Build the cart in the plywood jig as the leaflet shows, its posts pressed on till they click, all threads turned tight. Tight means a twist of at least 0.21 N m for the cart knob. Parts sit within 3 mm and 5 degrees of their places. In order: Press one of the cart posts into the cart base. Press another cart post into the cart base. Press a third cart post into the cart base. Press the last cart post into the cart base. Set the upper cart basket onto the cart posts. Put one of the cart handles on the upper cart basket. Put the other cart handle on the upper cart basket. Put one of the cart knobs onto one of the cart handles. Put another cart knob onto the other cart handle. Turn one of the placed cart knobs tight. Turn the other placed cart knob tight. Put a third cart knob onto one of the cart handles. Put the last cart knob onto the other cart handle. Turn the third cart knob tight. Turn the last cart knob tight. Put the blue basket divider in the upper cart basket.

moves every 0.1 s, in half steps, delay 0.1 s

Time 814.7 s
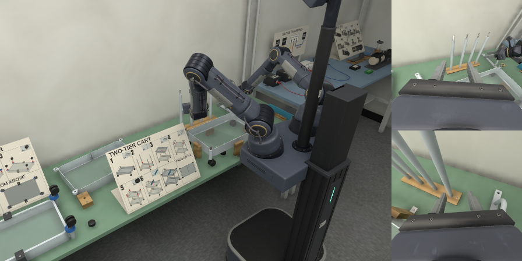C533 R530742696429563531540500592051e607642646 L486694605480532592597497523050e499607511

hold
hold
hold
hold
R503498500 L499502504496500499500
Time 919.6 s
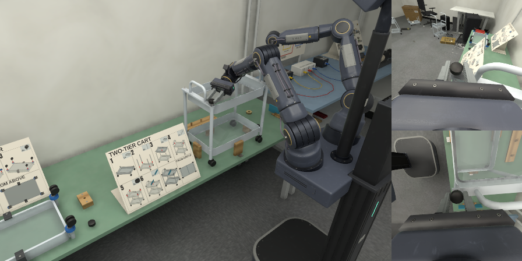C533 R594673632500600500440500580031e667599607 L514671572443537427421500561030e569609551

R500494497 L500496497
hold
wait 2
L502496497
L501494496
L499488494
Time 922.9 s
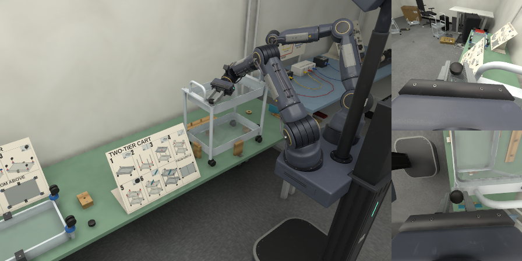C533 R594673632500600500440500580031e667599607 L514672572443537427421500562030e569609551

hold
L501502498
hold
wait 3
R500500497
R500502497
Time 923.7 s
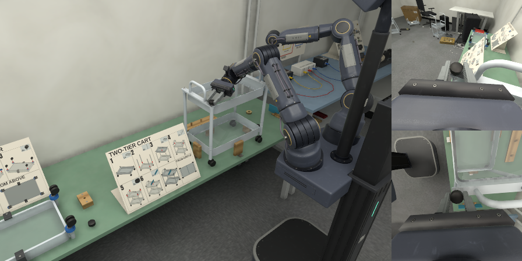C533 R594673632500600500440500580031e667599607 L514672572442537427421500562030e569609552

R501506496
R502508497
R501508498
R503508500
R503506500
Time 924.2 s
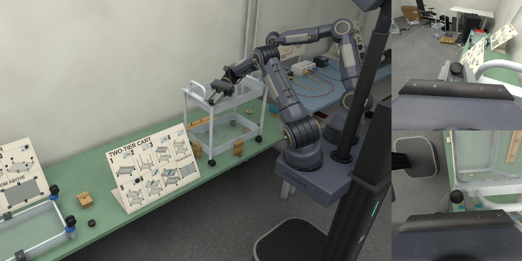C533 R594675632500600500440500580031e667599608 L514672572442537427421500562030e569609552

hold
hold
L501498498500500500500
hold
hold
hold
L501498498500500500513
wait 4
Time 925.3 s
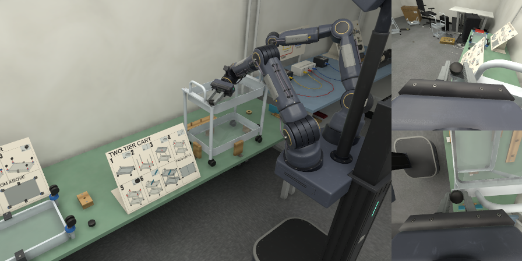C533 R594675632500600500440500580031e667599608 L514672572442537427421500562037e569609552

hold
hold
hold
L500502497504500498500
L501504496508500493500
R501502498 L501504496513500490500
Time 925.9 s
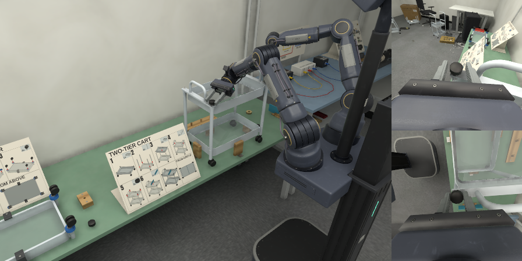C533 R594675632500600500440500580031e667599608 L514672572443539428421500562043e569609551

L501504498518500486500
L501504498523500482500
L501504498527500480500
L501504498530500477500
L503502500530500477500
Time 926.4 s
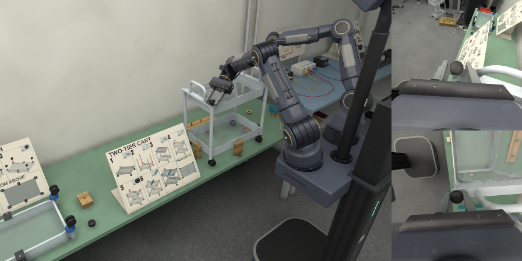C533 R594675632500600500440500580031e667599608 L514674572452563439421500562043e564602541

L503502500528500479500
L503502500526500479500
L503502500527500478500
L503502500528500479500
L503502500528500479500
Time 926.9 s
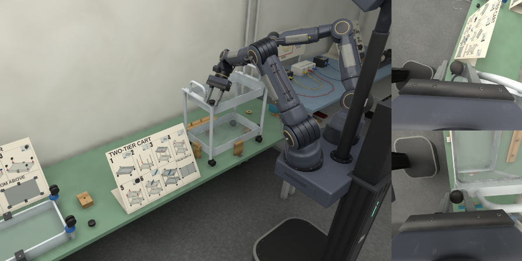C533 R594675632500600500440500580031e667599608 L515675573467585459421500562043e560596528

L504502501527500478500
L503500502527500478500
L503500502528500479500
L504500501528500479500
L506498502528500479500
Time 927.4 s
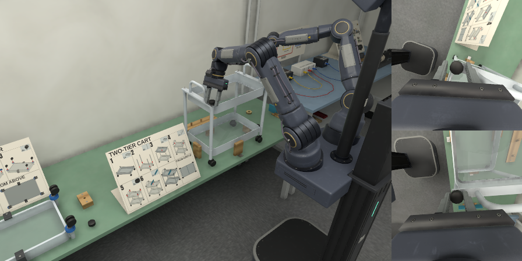C533 R594675632500600500440500580031e667599608 L515676574486597483422500562043e555593516

L504496501524500481500
L504496501520500483500
L503498502516500489500e484504475
L502498501510500493500
hold
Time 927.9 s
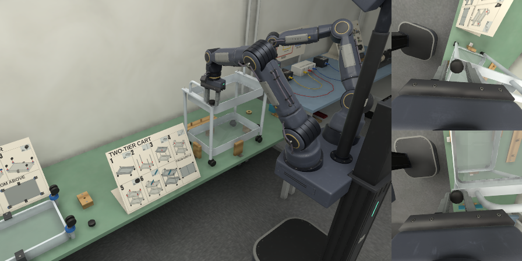C533 R594675632500600500440500580031e667599608 L516675574499600500421499562043e552593508

hold
hold
L503500500500500500460
L501500498500500500460
L501498498500500500460
L502498497500500500463
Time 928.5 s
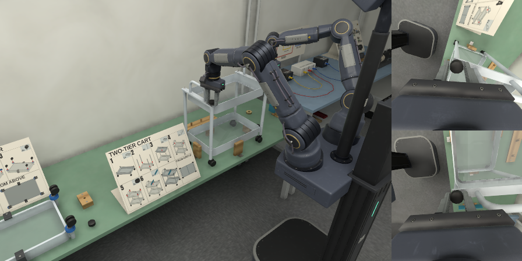C533 R594675632500600500440500580031e667599608 L516675574500600500422500562031e552593508

hold
hold
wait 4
R501502498500534500500 L501498498500542500500
R501502498500568500500 L503498500500586500500
R501502498502578501500 L503498500500602500500
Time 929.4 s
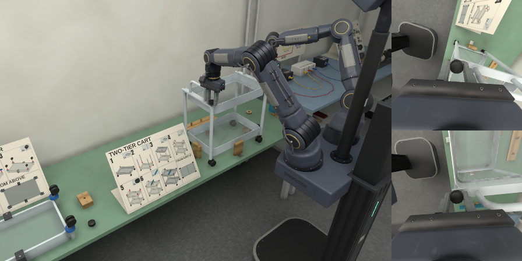C533 R594675632500600500448500585031e667599607 L516675574500600500430499571030e551594508

R501502498502580501500 L503498500500604500500
R503502500500582500500 L501498498500604500500
R501502498500580500500 L501498498500602500500
R502502497500580500500 L502498497500602500500
R502502497500580500500 L502498497500604500500
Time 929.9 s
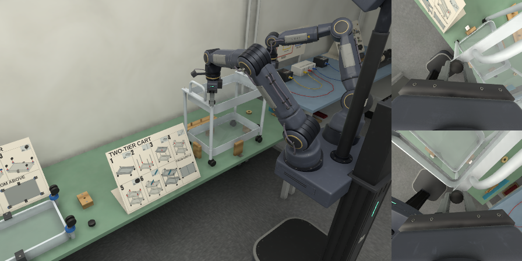C533 R594675632500600500526500596031e665596603 L516675574500600501528499596030e547596504

R502502497500578500500 L503498500498602499500
R502502497500578500500e494500498 L503498500498602499500
R502502497500580500500 L502498497500602500500
R502502497500582500500e494502501 L502498497500604500500
R502502497500580500500 L501498498500604500500
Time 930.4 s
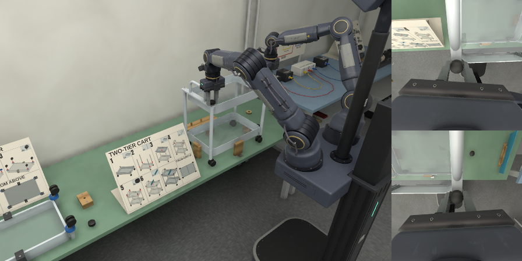C533 R594675632500600500584500554031e664595602 L516675574500600500595500531030e543599502

R502502497498580499500e494502501 L503498500500602500500
R502502497498580499500e497506508 L504498498500602500500
R502502497500580500500 L504498498500604500500
R502502497500580500500e498504506 L503498500498604499500
R502502497500580500500 L503498500498604499500
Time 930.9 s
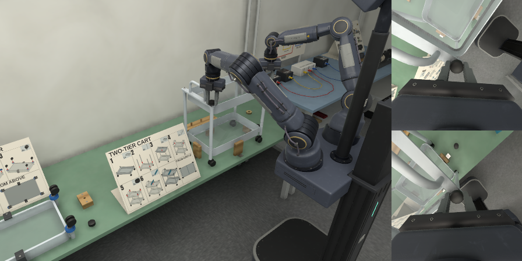C533 R594675632500600500599500483031e664595602 L516675574500600500580500439030e539603501

R502502497498580499500e495504504 L504498498500604500500
R502502497500580500500e498506506 L504498498501602498500
R501502498500582500500 L503498500498604499500
R501502498498580499500e494502501 L503498500498602499500
R501502498500580500500 L503498500498604499500
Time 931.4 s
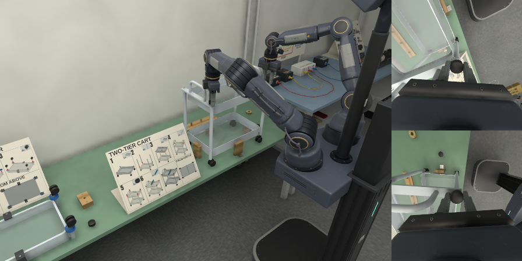C533 R594675632500600500560500420031e664595602 L516675574500600500494500400030e534607499

R501502498499578502500e496500499 L503498500500602500500
R501502498499580502500 L501498498500604500500
R501502498500574500512 L503498500500596500512
R501502498500548500500 L503498500500560500500
R501502498499520502500 L503498500500524500500
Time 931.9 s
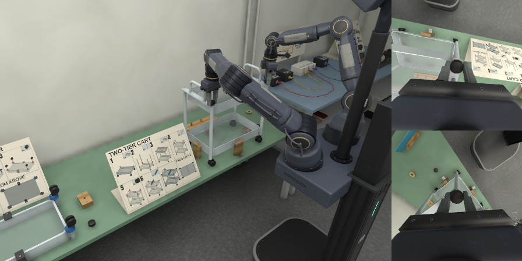C533 R594675632500600500500500400031e663594600 L516676574500600500421500439030e531611497

R501502498499506502500
hold
hold
hold
hold
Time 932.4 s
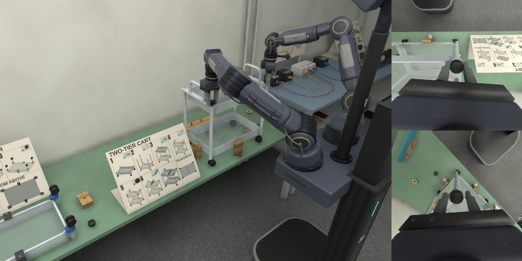C533 R594675632500600500491500400043e662594600 L516676574500600500415500448034e531612497

hold
hold
R501500498500456500500 L501498498499456502500
R501500498500412500500 L501498498499414502500
R503498500500398500500 L503498500500400500500
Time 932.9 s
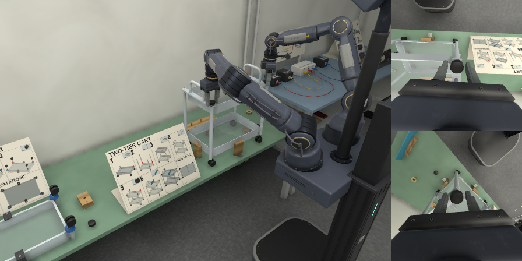C533 R594676632500600499513499401043e663595601 L516675574500600499428499431042e532610498

R503498500500396500500 L504498498500398500500
R503500500502396501500 L502498497502398501500
R501500498502396501500 L501498498502398501500
R501498498500396500500 L503498500500400500500
R503498500500398500500 L503498500500400500500
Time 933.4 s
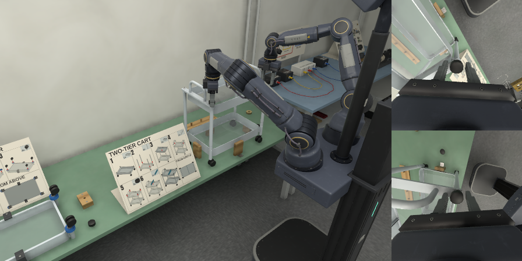C533 R594676632500600500590500456043e666598606 L516675574500600500516500401042e536605500

R503500500500398500500 L501498498500398500500
R502500497500396500500 L504498498500398500500
R501498498500396500500 L503500500502400501500
R503498500500396500500 L503500500502398501500
R503498500500398500500 L501498498500400500500
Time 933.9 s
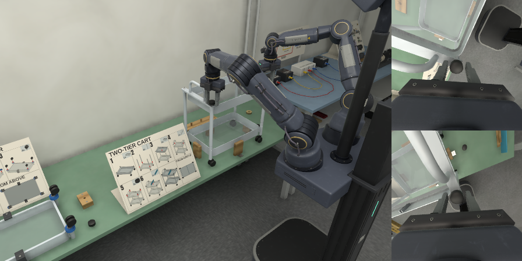C533 R594675632501600500586499550043e668602611 L516676574501600500590500456042e540602501

R501500498500394500500 L501496498500398500500
R501500498500398500500 L501498498500400500500
R501498498499396502500 L502498497499396502500
R501498498499394502500 L503498500499396502500
R503500500500396500500 L503498500500400500500
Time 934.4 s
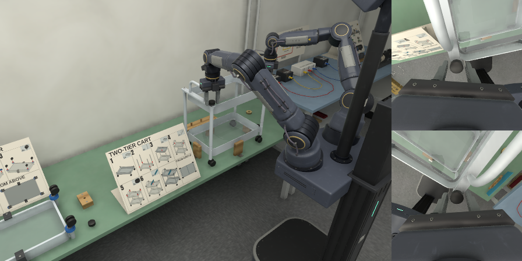C533 R594675632500600500506500600043e670607616 L516675574500600500587500549042e544598503

R503500500500396500500 L501500498500398500500
R502498497500398500500 L501498498500400500500
R502498497500396500500 L501498498500398503500
R501498498500396500500 L501498498500398503500
R503500500500394500500 L502498497500396500500
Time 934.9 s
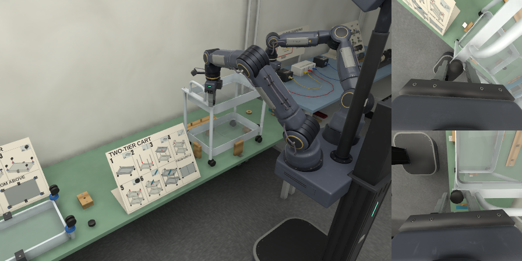C533 R594675632500600500421500561043e672612620 L516675574500600500510500599042e548596505

R501500498500394500500 L501498498500396500500
R501500498500396500500 L501498498500398500500
R501498498500396500500 L503498500500398500500
R503498500500396500500 L501498498500398500500e504498508
R501500498500398500500 L501500498500400500500
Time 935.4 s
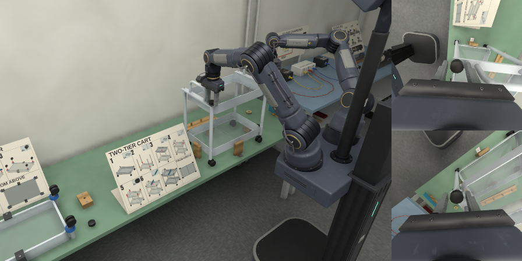C533 R594675632500600500403500476043e672617624 L516675574500600500430500571042e551594507

R502500497500396500500 L502500497500400500500
R501500498500402500460 L504498498499406502460
R501498498500440500460 L501498498499440502460
R501498498500478500460 L501500498500476500460
L501500498500494500461
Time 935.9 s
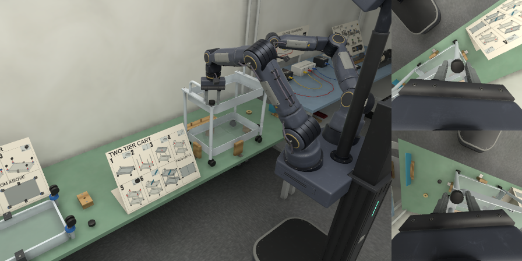C533 R594675632500600499455500411041e672622627 L516675574499600500400499495032e553593509

R501498498500500500467
hold
hold
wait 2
R502498497502542501500 L502498497501544498500
R502498497502586501500 L502498497501586498500
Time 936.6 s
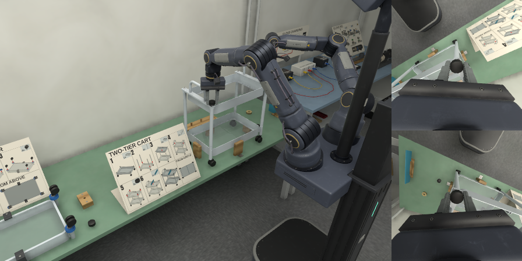C533 R594675632500600500452500412031e672621626 L516675575499600500400499498031e552593509

R501498498500600500500 L502500497500600500500
R501498498500602500500 L501500498500602500500
R501498498500604500500 L501498498500604500500
R501498498500604500500e498484489 L501498498500604500500
R501498498500604500500 L501498498500604500500
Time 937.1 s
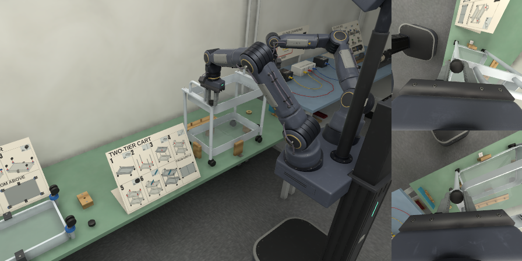C533 R594676632500600500403500477031e672616623 L516675574499600500432499574031e550595506

R502498497500604500500 L501498498500604500500
R502498497500602500500 L501498498500602500500
R501498498500602500500 L501498498498602499500
R501498498500602500500 L503500500498600499500
R501498498500602500500 L501500498500602500500
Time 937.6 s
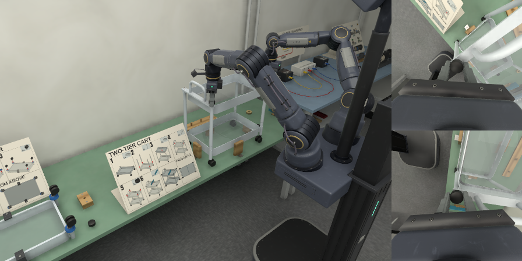C533 R594676632500600500434500575031e671610618 L516676574500600500532500595031e545598504

R501498498500602500500 L503498500500604500500
R501498498500602500500 L503498500500602500500
R501498498500602500500 L503498500500602500500
R501498498500604500500 L503498500500602500500
R501498498500604500500 L503498500500602500500
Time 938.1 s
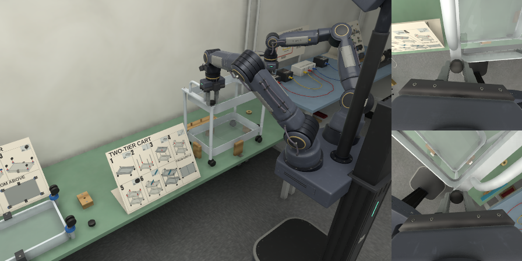C533 R594676632501600500524500597031e669604614 L516676574500600500596500527031e541601501

R501498498500598500500 L503498500500600500500
R501498498500574500500 L503498500500576500500
R501498498500548500500 L503498500500548500500
R503498500500536500500 L503498500500536500500
R503498500500534500500 L503498500500534500500
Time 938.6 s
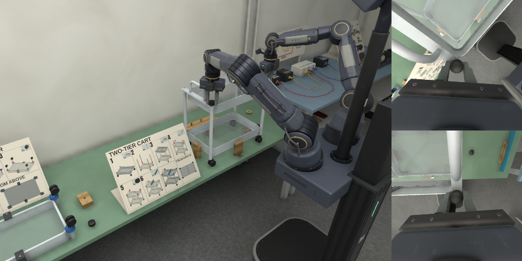C533 R594676632501600500581499559031e668602611 L516676574500600500591500459031e538603500

R501498498500534500500 L503498500500534500500
R501498498500538500500 L503498500500538500500
R501498498502562501500 L503498500500562500500
R503498500502588501500 L503498500500588500500
R503498500500598500500 L503498500500598500500
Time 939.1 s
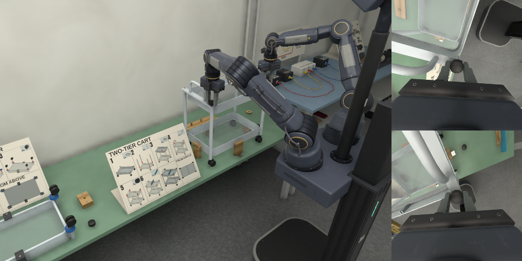C533 R594676632501600500599499515031e667599608 L516676574500600500562500422031e536605499

R501498498500602500500 L504498498500602500500
R501498498500604500500 L504498498500602500500
R501498498500602500500 L504498498498602499500
R503498500500604500500 L503498500498604499500
R503498500502604501500 L504498498500604500500
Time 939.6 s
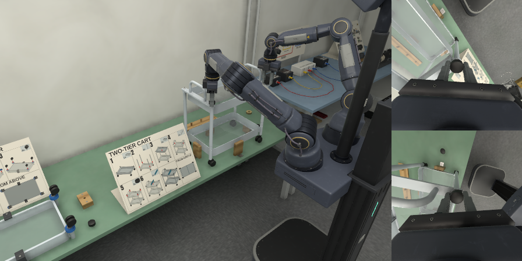C533 R594676632501600500569499428031e664596603 L516676574500600500472500404031e532610498

R503498500500602500500 L504498498500602500500
R501498498500594500512 L504498498498594499512
R501498498502560501500 L504498498500560500500
R501498498500524500500 L502498497500524500500
R504498498500506500500
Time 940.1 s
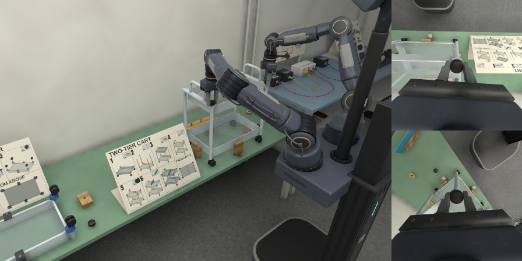C533 R594676632500600500502500400031e662594600 L516676574500600500414500449031e529614497

hold
L504498498500500500500
R501500498
hold
hold
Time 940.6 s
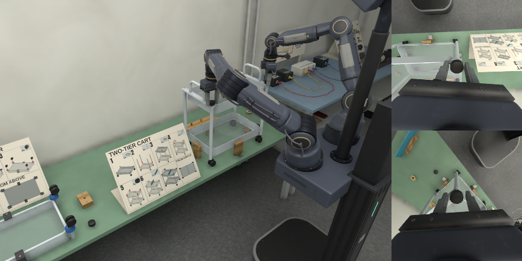C533 R594676632500600500499500400043e662594600 L516676574500600500413500451043e529614497

L500500500
hold
hold
hold
R503498500500456500500 L504498498499458502500
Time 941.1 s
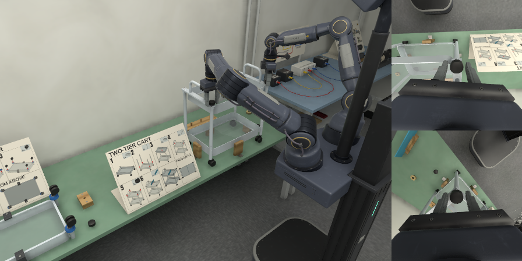C533 R594676632500600500499500400043e662594600 L516676574500600500413500451043e529614497

R503498500500412500500 L504498498499414502500
R503500500500398500500 L503498500500398500500
R503500500500400500500 L501498498500400500500
R503498500500398500500 L501498498502398501500
R503498500500398500500 L503498500502398501500
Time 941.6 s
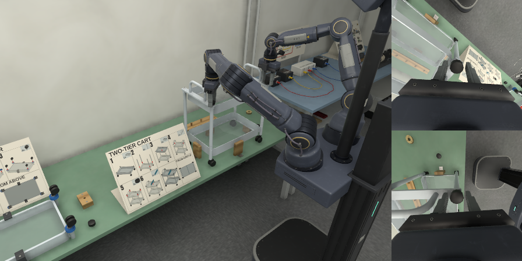C533 R594676632501600500577499436043e665597604 L516676574500600499483499401043e532609498

R501498498499394502500 L503496500500396500500
R501498498499398502500 L501498498500398500500
R503500500502396501500 L501498498500396500500
R504500498502396501500 L504498498502396501500
R502498497500398500500 L504498498502400501500
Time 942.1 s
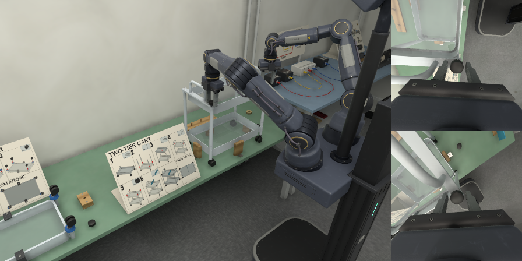C533 R594676632500600500596500530043e668600609 L516676574500600500573499431043e537604500

R501498498500398500500 L503498500500400500500
R503500500500400500500 L501498498500398500500
R503500500500398500500 L501498498500396500500
R501498498500398500500 L501498498500398500500
R501498498500398500500 L501498498499400502500
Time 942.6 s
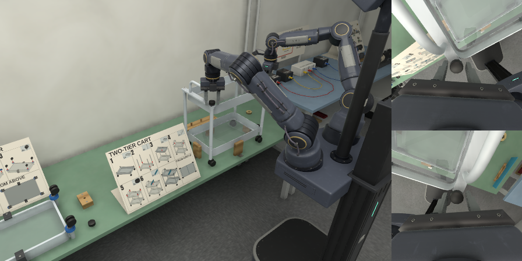C533 R594676632500600500531500595043e670605614 L516676574501600500598499520043e541601502

R501500498500396500500 L503498500499398502500
R503500500500396500500 L503498500502396501500
R503498500500396500500 L501498498502396501500
R502498497500396500500 L502498497500396500500
R501500498500398500500 L501500498500398500500
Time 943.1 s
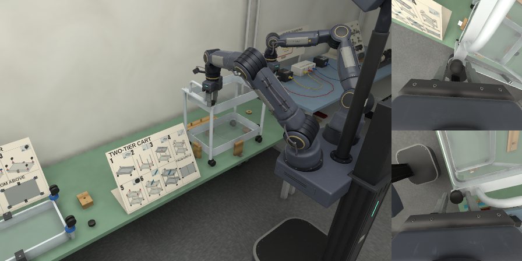C533 R594676632500600500446500584043e671609618 L516676574500600501548499588043e544598503

R501500498500396500500 L501500498500398500500
R501498498500396500500 L503498500500398500500
R501498498500398500500 L503498500499398502500
R503500500500398500500 L501498498499396502500
R501500498500396500500 L501498498500396500500
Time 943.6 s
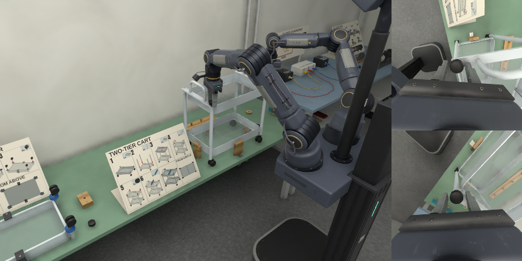C533 R594676632500600500400500494043e672616623 L516676575500600500447500585043e549595506

R502498497500396500500 L501498498500396500500
R502498497500398500500 L501498498500400500500
R501500498500396500500 L502498497500396500500
R503500500500404500460 L502498497500404500460
R501498498500438500460 L501498498499438502460
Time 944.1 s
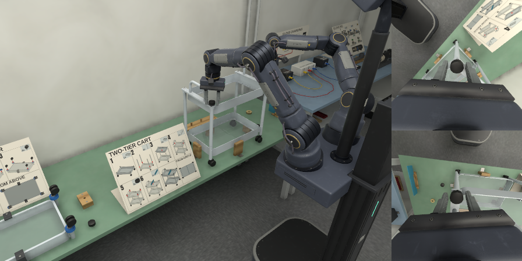C533 R594676632499600499447499415043e673622627 L516676574500600500400500506043e552593508

R501498498500474500460 L501498498500476500460
L501500498500496500465
R501498498500500500469
L502500497500500500500
hold
hold
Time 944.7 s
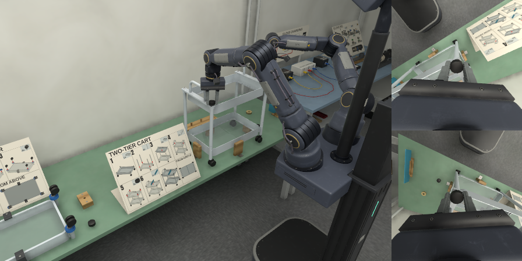C533 R594676632500600499457499410031e672622627 L516676574500600500400500495030e553593509

hold
R501498498500544500500e498498499 L501500498500544500500
R501498498500586500500 L501500498500586500500
R501498498501602498500 L501500498500602500500
R501498498501604498500 L501500498500604500500
R501498498500604500500 L501500498500602500500
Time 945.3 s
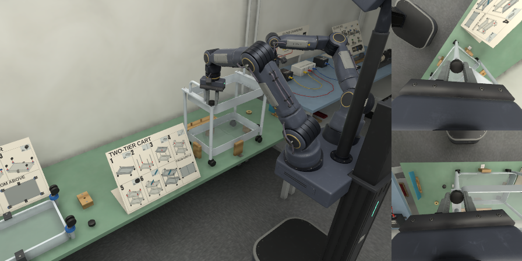C533 R594676632500600500413500450031e672618625 L516676574499600500415499553030e550594507

R501498498500602500500 L503500500500602500500
R501498498501602498500 L503500500500602500500
R501498498500602500500 L501500498501602498500
R502498497500602500500 L501500498500602497500
R501498498500604500500 L501500498500604500500
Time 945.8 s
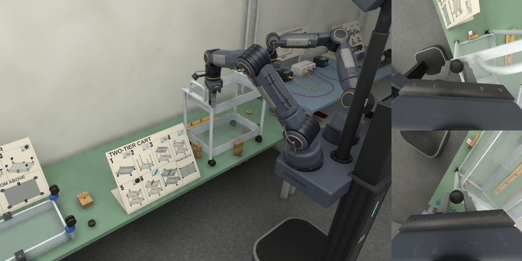C533 R594676632500600500410500543031e672612620 L516676574500600501495499600030e546597504

R501498498500604500500 L501500498500604500500
R501498498500604500500 L503500500500602500500
R501498498500602500500 L503500500500600500500
R501498498500604500500 L503500500500604500500
R501498498500604500500 L503500500500604500500
